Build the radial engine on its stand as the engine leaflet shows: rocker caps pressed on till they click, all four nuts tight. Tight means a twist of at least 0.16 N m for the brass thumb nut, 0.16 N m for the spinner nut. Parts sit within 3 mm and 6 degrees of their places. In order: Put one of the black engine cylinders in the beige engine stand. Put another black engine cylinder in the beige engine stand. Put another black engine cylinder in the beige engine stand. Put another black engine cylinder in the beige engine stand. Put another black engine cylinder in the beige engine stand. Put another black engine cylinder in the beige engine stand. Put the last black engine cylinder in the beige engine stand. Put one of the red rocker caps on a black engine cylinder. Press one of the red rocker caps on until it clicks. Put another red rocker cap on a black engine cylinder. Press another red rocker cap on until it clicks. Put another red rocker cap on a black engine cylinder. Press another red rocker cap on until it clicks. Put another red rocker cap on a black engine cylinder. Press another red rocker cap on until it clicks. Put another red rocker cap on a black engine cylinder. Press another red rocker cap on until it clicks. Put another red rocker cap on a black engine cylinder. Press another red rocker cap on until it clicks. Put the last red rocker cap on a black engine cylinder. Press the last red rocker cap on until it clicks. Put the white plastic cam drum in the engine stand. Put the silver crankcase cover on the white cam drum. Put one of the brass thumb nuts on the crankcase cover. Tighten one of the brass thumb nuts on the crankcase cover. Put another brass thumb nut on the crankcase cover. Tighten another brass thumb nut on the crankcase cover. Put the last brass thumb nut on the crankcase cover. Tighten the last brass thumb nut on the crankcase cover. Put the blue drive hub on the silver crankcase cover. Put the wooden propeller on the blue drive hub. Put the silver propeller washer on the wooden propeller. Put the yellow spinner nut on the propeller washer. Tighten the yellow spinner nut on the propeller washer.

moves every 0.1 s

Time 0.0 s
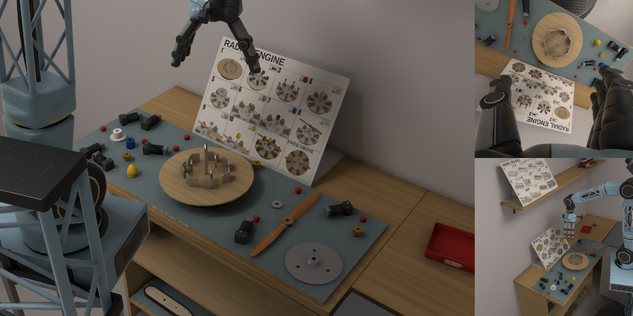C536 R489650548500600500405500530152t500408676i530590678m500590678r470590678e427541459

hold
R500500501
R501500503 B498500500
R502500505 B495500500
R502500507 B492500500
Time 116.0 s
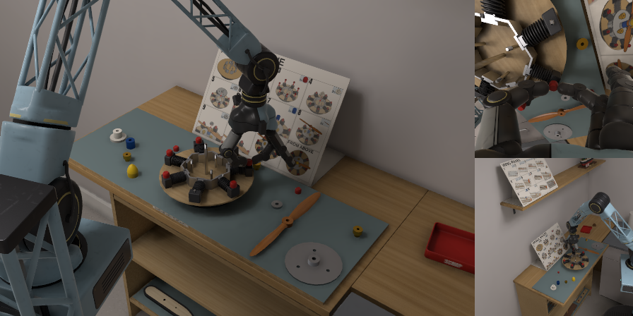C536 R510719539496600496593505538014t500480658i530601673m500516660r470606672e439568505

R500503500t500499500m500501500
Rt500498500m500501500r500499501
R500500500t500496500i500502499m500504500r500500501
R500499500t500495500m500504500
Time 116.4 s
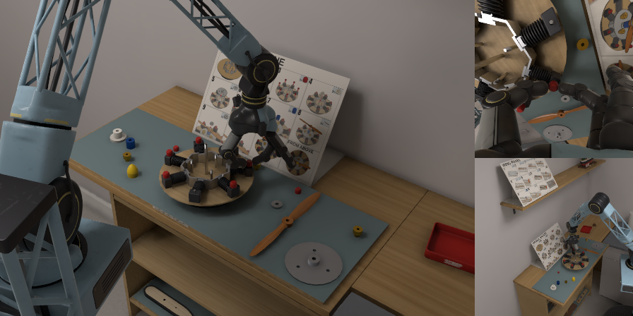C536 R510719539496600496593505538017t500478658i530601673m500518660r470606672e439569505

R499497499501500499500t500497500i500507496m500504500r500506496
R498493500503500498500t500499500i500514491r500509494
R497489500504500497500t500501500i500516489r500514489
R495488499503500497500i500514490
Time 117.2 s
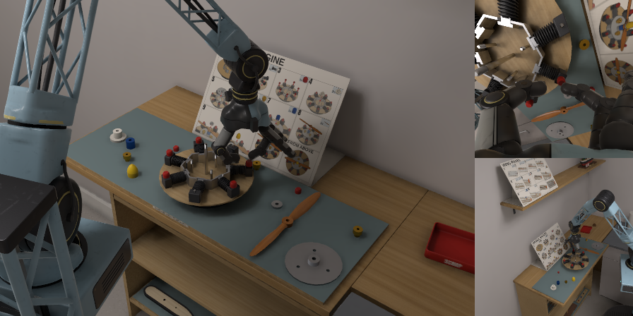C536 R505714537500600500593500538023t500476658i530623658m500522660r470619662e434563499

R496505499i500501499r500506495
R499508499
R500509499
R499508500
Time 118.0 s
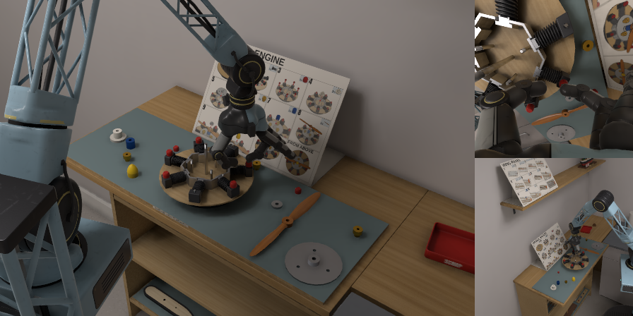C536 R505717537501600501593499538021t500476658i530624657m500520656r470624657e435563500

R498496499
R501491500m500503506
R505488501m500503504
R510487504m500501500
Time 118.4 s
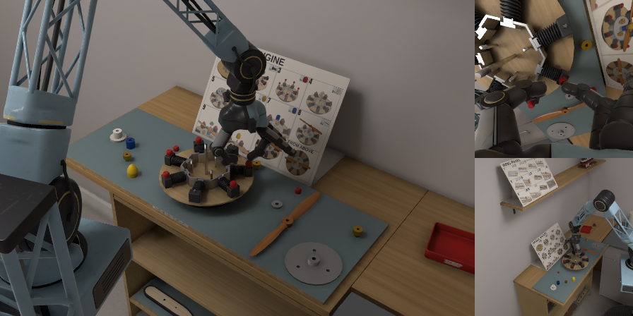C536 R505714537500600500593500538025t500476658i530624657m500524663r470624657e434562498

R512489505m500499497
R509494504m500498497
R503498501
hold
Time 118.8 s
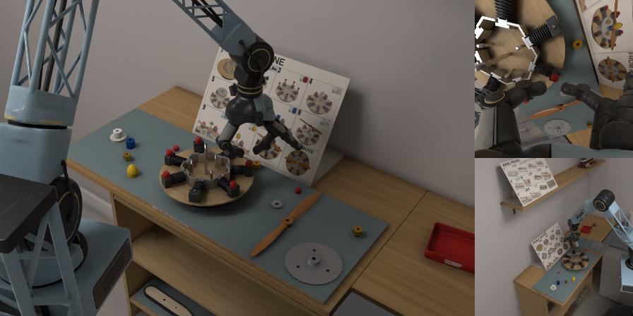C536 R509711539500600500593500538023t500476658i530624657m500522660r470624657e435562498

hold
R499489501500498500500t500498500m500502500
R497477503500495500500
R488472509500483500500
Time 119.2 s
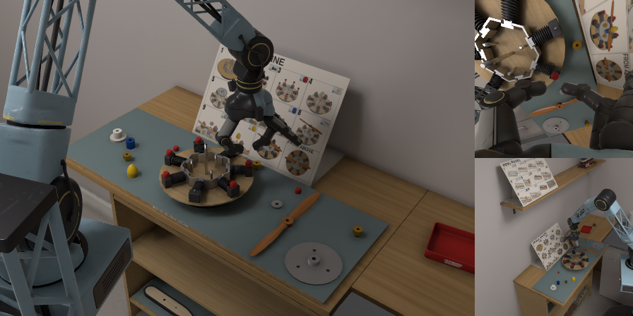C536 R508706539500600500591500541026t500475658i530624657m500524660r470624657e434560495

R479475516500470500500
R474484522499461500500
R472493524499457500500
R471500525500456501500e497499498
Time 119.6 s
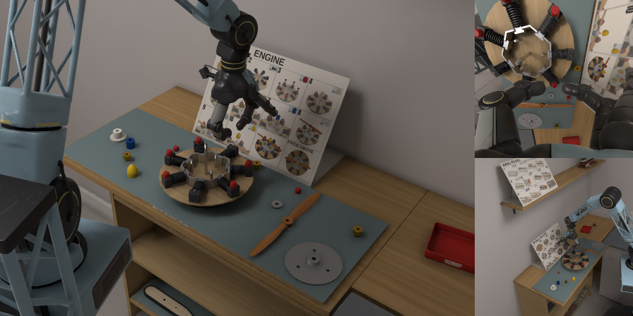C536 R498699547500600500558500581027t500474658i530624657m500524660r470624657e431556489

R471503524500457501500
R471504524500457500500
R471504524500457500500
R471505524500457501500
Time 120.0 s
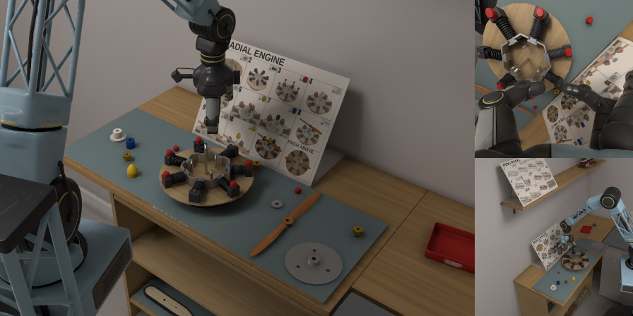C536 R485701557500600500498500600027t500474658i530624657m500524660r470624657e430556489

R471505524500457501500
R471504525500456500500
R471504524500456500500
R471506524500457501500
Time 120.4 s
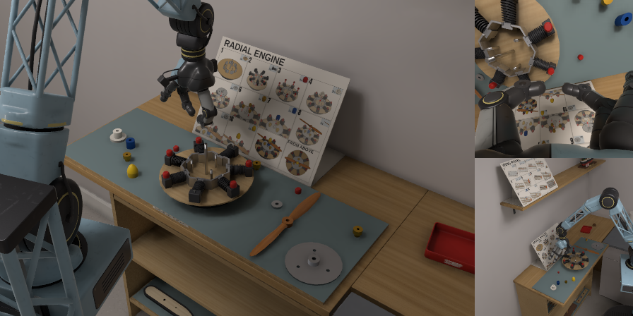C536 R473703568501600499437501578027t500474658i530624657m500524660r470624657e431558491

R471510524501457501500
R472520524501457501500
R473530522500460500500e506515523
R480540517500471500500e506519528
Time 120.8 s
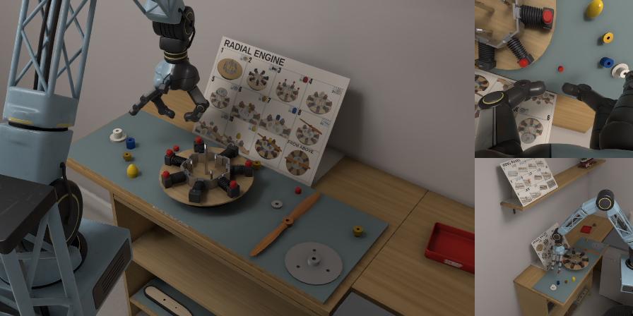C536 R461711577500600499404500526027t500474658i530624657m500524660r470624657e434562498

R488544510501483500500e507520527
R495538503501492501500e507517521
R499527500e505512514
R500513500e503506506
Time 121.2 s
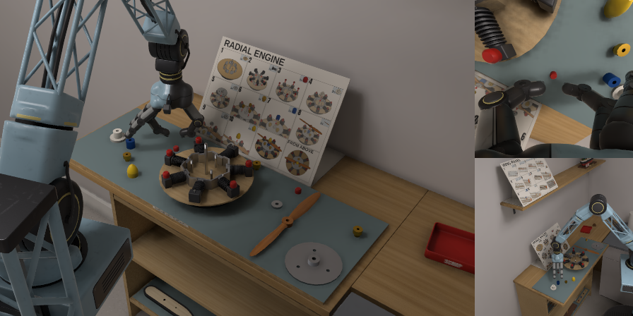C536 R458726580500600499400500510027t500474658i530624657m500524660r470624657e437570508

R500504499e502502501
R501500499
hold
R500502500
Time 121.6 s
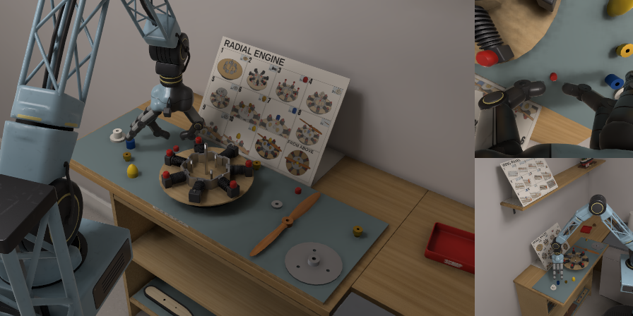C536 R458727580500600500401500510027t500474658i530624657m500524660r470624657e437570508

R500511500
R500520500t500503500m500498500
R500524500t500506500m500494500
R500521499
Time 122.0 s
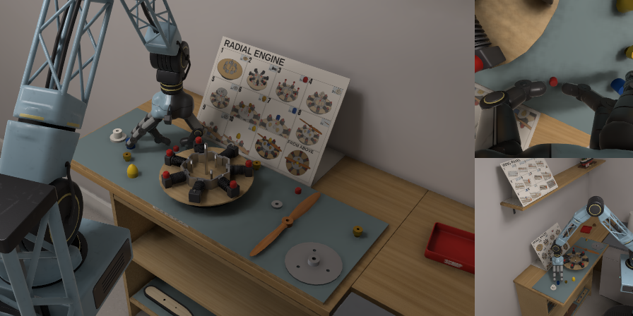C536 R458734580500600500401500510023t500476658i530624657m500522660r470624657e438574512

R500513499m500494500
Rt500503500m500494500
R500500500m500495500
Rt500499499m500499499
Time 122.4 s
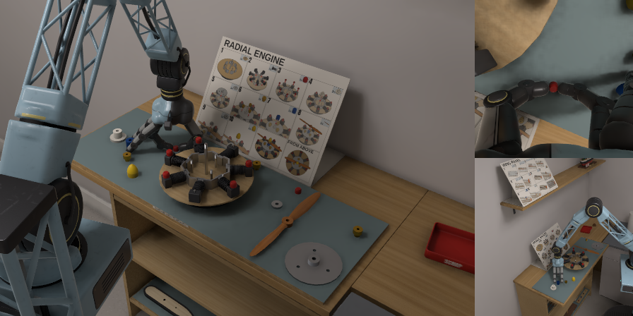C536 R458737580500600500401500510014t500480658i530624657m500516661r470624657e439576514

Rt500500498i500496503m500497497r500498502
Rt500501498i500493506m500496497r500493506
Rt500503499i500492506m500495498r500492507
Ri500492506m500496499r500492507
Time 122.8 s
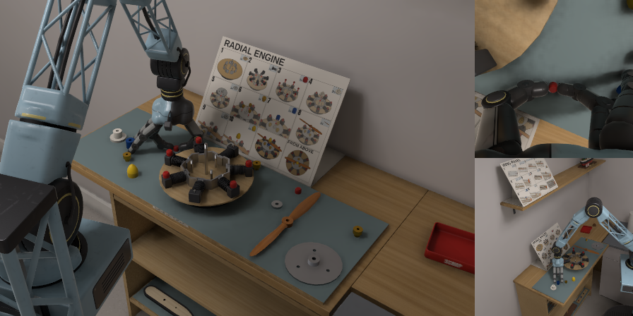C536 R458737580500600500401500510013t500479657i530619661m500515659r470620661e439576514

Ri500492506r500492506
R501497500t500503499i500492505
R501493500i500492505m500496499r500494505
R500487500i500492505r500493505
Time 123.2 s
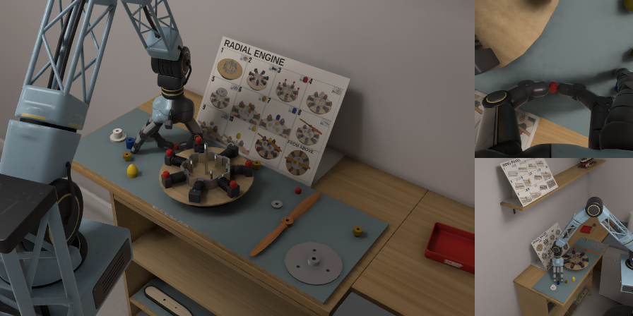C536 R458736580499600500401499510013t500479658i530611667m500515660r470613666e440575513

R499481500
R500478500t500503499i500496503
R500481500i500495503r500498501
R500489500
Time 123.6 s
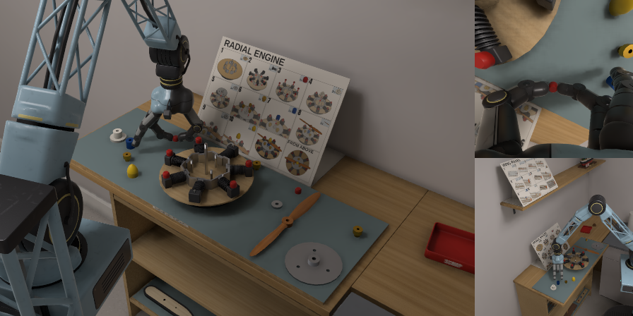C536 R458728580500600500401500510012t500480658i530605670m500515660r470609670e438570508

Ri500495503m500495498r500498501
Rr500497502
hold
R500498499
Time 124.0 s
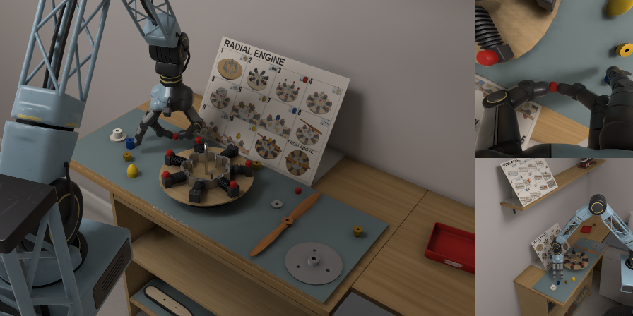C536 R458727580500600500401500510012t500480658i530601673m500515660r470606671e438570508

R501487499500501500500
R505474498500503500500
R516464492500509500500
R528464486500515500500
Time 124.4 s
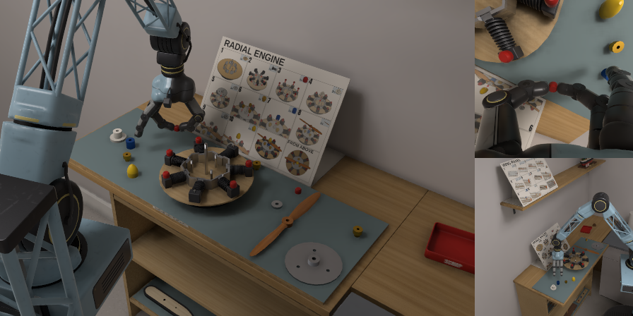C536 R460718579500600500401500516012t500480658i530600673m500515660r470605672e437565502

R541475480500521500500e502488482
R549488476500526500500
R551497474499528500500
R551500474499528500500
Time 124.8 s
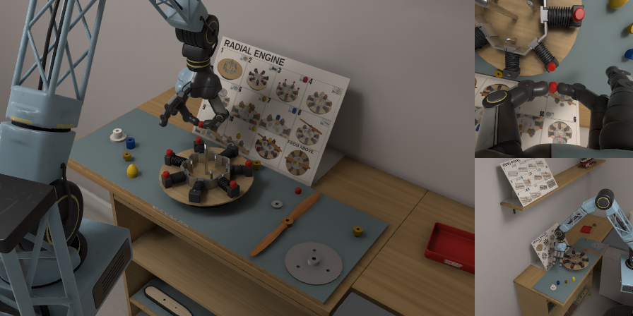C536 R479711569500600500413500549012t500480658i530600673m500515660r470605672e440562496

R548503476500526500500
R541507479500522499500
R529511485499515499500
R516513492500509500500
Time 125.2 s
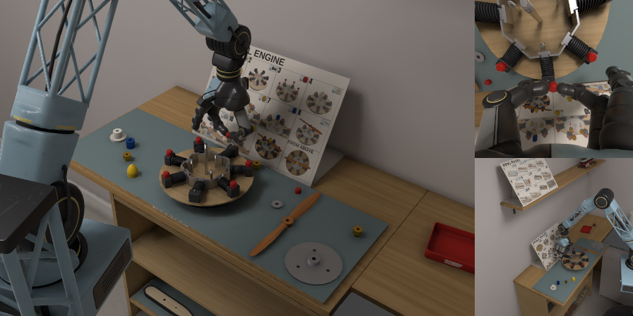C536 R497713561500600500433500574012t500480658i530600673m500515660r470605672e445564496

R506509497
hold
hold
hold
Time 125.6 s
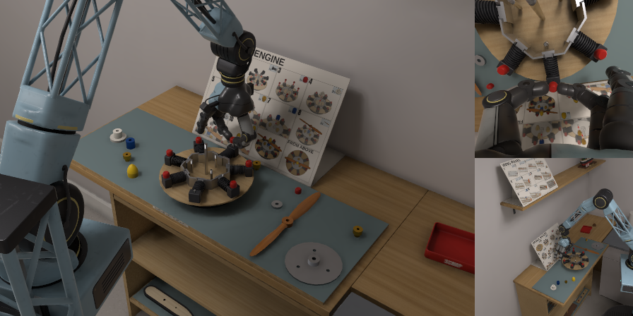C536 R498716560500600500436499577012t500480658i530600673m500515660r470605672e447565497

R500502500498500496500
R499505500496500493500
R498505501497500494500
R499505501m500497499
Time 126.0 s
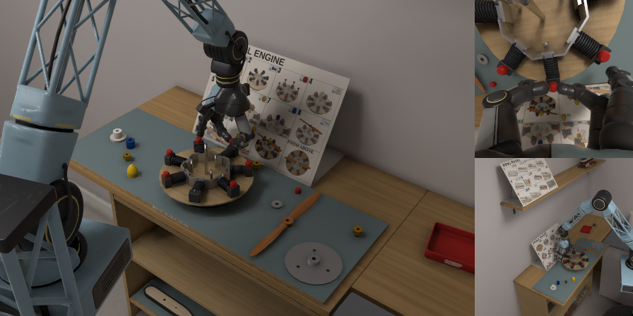C536 R498717560506600497436506577012t500480658i530600673m500515660r470605672e443565500

R501504499t500501500m500499500
R500505499t500499500m500501500
R499504500
R500502500t500499500
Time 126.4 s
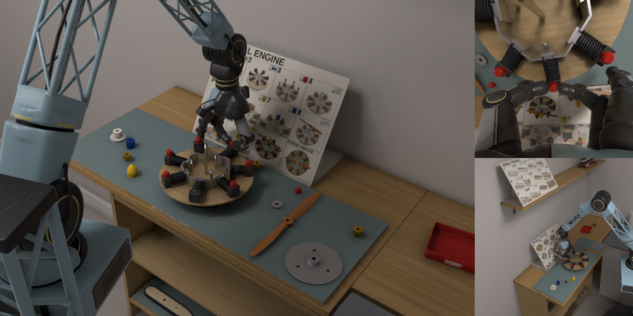C536 R498719560507600497436507577014t500479658i530600673m500516660r470605672e443566501

Rt500498500m500501500
Rt500496500m500503500
R500499500t500495500m500505500
R500498500t500497500i500506497m500505500r500505497
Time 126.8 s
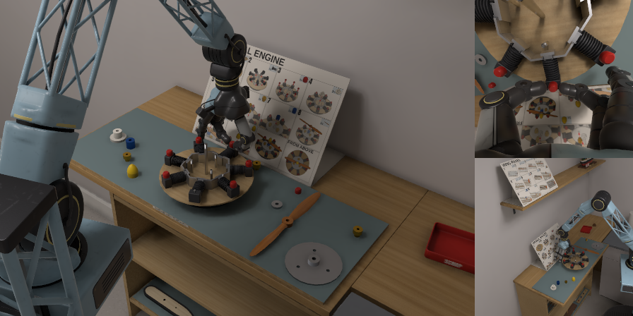C536 R498719560507600497436507577022t500475658i530601673m500520660r470605672e443566501

R501493499501500504500t500499500i500514492r500512492
R502489499503500507500t500501500i500518488r500512492
R500488502503500505500i500515489r500509493
R495491506i500511492r500506495
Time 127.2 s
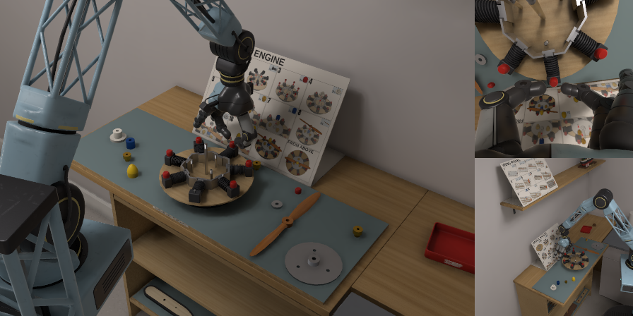C536 R498715560500600500436500577024t500475658i530619662m500522660r470616664e446565497

R491496510i500507495
R492499510r500505496
R495503507i500501499r500505496
R497506504i500501499r500505496
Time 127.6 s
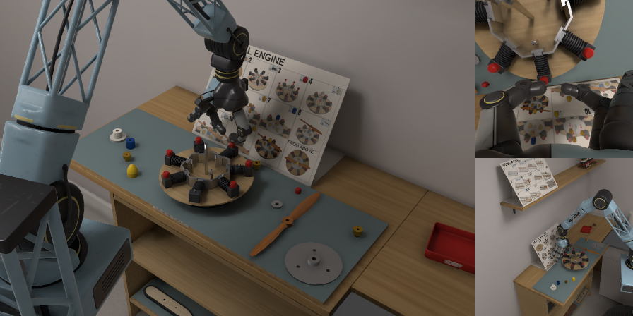C536 R495715564500600500436500577024t500475658i530622659m500522660r470621661e445565498

R499508502r500505496
R500508500i500503497
R499508500
R499509501r500502498
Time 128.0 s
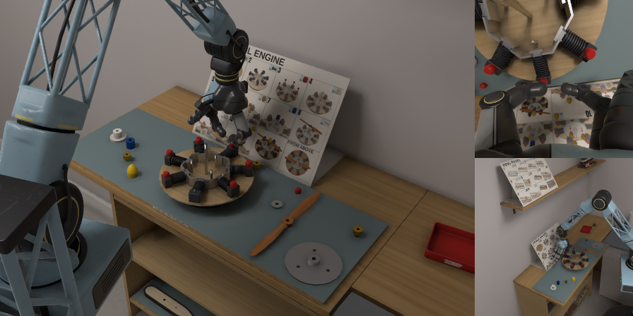C536 R495717564501600500436501577023t500476656i530622659m500522660r470623659e445566500

R499509501t500499503
hold
R498503501e500501501
R499497501t500499505e498498498
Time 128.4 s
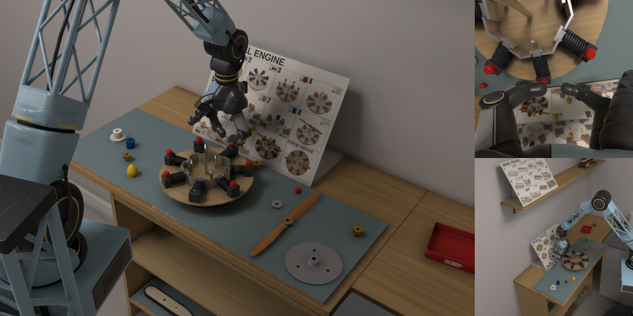C536 R495717564501600499436501577023t500476657i530622659m500522660r470623659e445566500

R501492498t500499505e499496494
R504488495e500494491
R508487490t500500499
R509489488
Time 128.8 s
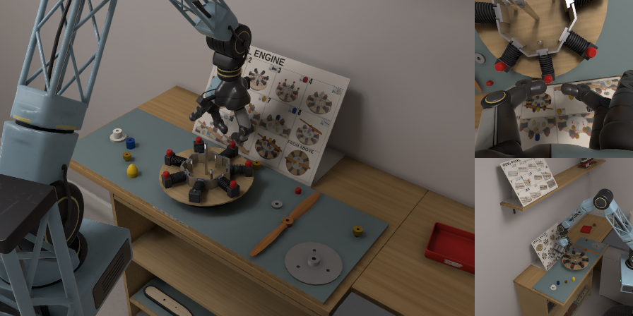C536 R497712561501600500436500577024t500475660i530622659m500522660r470623659e444564497

R506493492
hold
R500500500t500500499
hold
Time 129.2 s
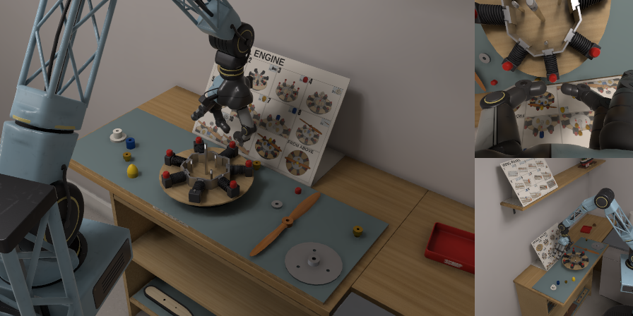C536 R498711560500600500436500577023t500475658i530622659m500522660r470623659e445563495

R502499499500501500500
R505491497500507501500
R511482494500514501500
R519475489499525501500
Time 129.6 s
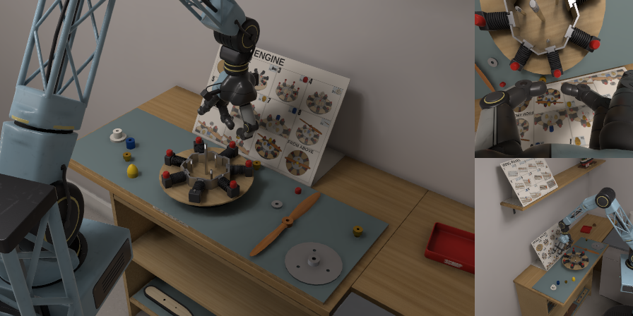C536 R501706558499600500447500585023t500476658i530622659m500522660r470623659e444562493

R526472484499535502500
R531472481499541503500
R534472480499544504500
R534473480500544504500
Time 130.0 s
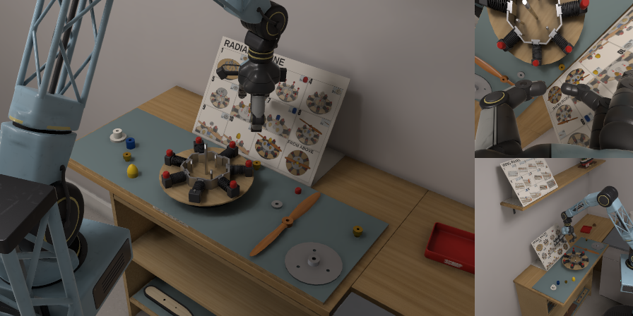C536 R515694551495600501506500600023t500475658i530622659m500522660r470623659e444560490

R534474480501544505500e505499496
R533474478502544506500
R533474479503544505500
R533476479502544503500
